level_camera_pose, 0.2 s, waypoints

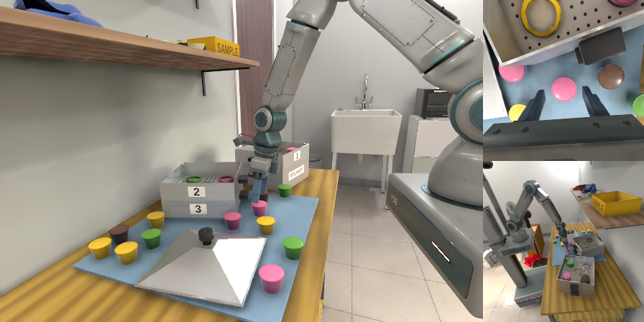R 39 307 736, -16 99 5, 35 1 94, 63. Camera 382, -1 27 96, 100 4 0
R510577434484599505535501594063

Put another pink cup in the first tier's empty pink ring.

R510581434484599505535501594063
